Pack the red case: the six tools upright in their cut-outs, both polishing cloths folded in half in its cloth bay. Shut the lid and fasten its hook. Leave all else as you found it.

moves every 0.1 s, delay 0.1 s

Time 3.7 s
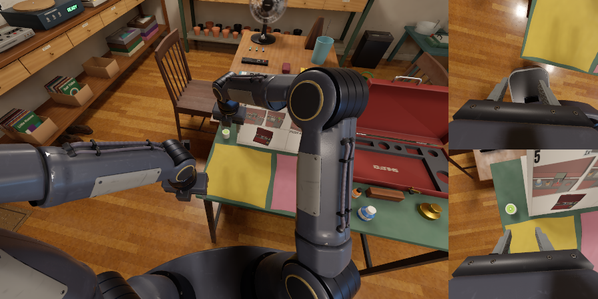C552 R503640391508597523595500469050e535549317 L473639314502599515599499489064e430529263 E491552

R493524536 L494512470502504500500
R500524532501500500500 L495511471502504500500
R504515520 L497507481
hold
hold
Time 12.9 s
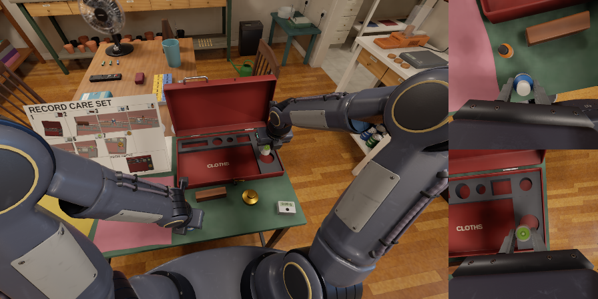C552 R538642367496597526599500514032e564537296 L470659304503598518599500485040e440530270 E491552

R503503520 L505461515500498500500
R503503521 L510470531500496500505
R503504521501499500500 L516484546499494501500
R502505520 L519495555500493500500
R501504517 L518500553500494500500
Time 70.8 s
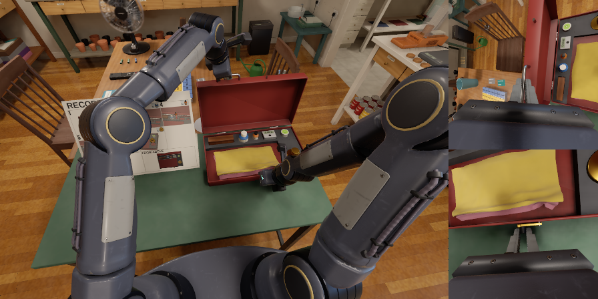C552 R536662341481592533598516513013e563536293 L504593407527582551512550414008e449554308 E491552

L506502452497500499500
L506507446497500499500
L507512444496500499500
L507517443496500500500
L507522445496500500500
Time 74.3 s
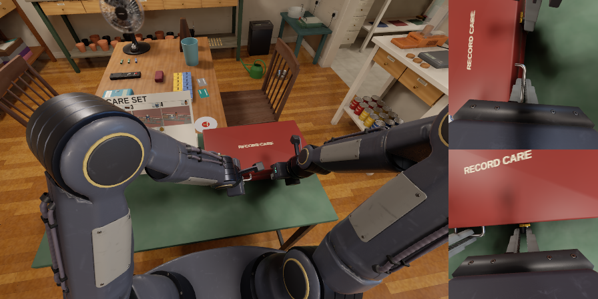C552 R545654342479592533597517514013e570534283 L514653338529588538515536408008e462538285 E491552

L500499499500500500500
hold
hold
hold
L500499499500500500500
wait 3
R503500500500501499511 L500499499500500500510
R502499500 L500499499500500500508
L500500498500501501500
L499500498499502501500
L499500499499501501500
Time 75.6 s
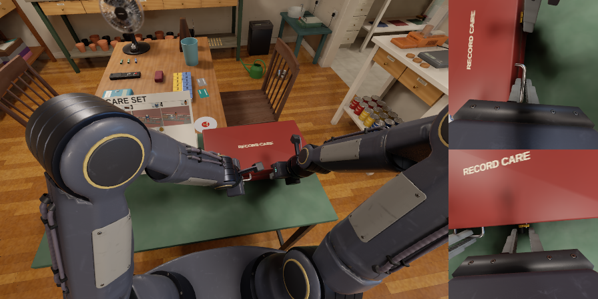C552 R545654343480592533598517514024e570534282 L513653337529588538513535407018e462538285 E491552

R499498498 L498498500
R501491495 L498491496
R503482492 L494483492
R504478491 L492479490
R506477490500500500521 L492477489500500500529
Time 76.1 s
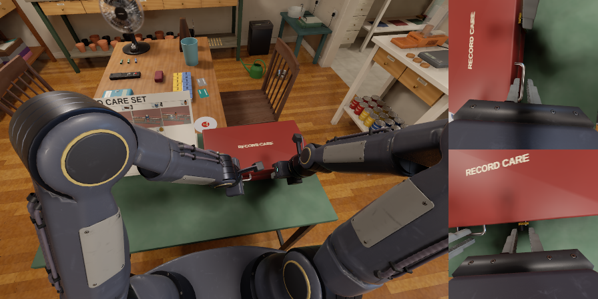C552 R546649341480592533598516514024e571532274 L512649336529588537513535407016e455536283 E491552

R513471489 L490471486
R520465486 L486464481
R524462484 L484461478
R523464485 L484464479
R514478491 L489478487
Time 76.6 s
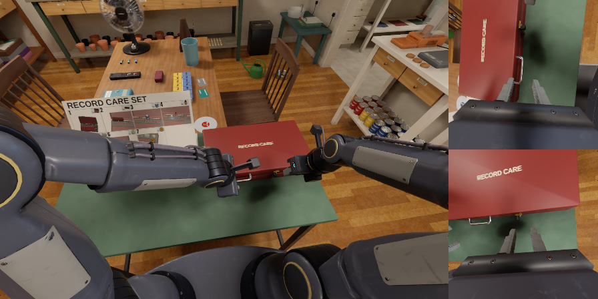C552 R556632334480592533598516514044e575533249 L505632327529588537513535407045e437530270 E491552

R505492496500500499500 L496491495
hold
R500500500
L500500499
hold
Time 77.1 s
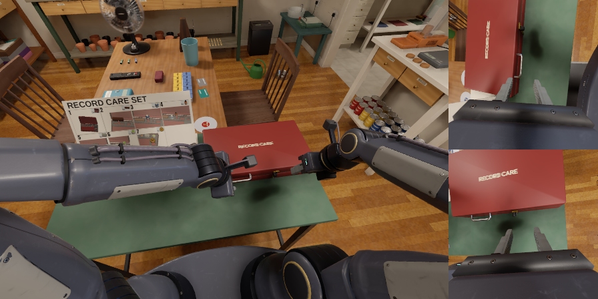C552 R558629333481592533598516514045e575534247 L504628325529588537513535407045e434530268 E491552

hold
hold
hold
hold
hold
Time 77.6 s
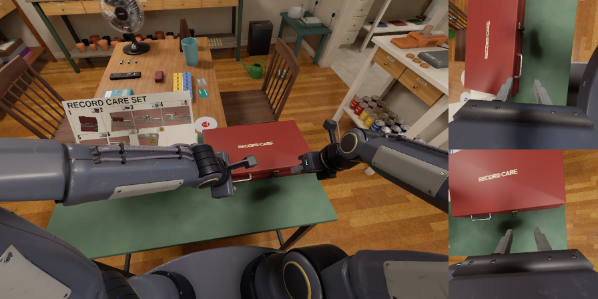C552 R558629333481592533598516514045e575534247 L504628325529588537513535407045e435530268 E491552

hold
hold
hold
hold
hold
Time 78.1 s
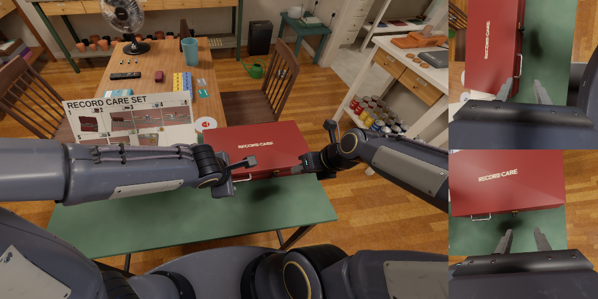C552 R558629333481592533598516514045e575534247 L504628325529588537513535407045e435530268 E491552

done
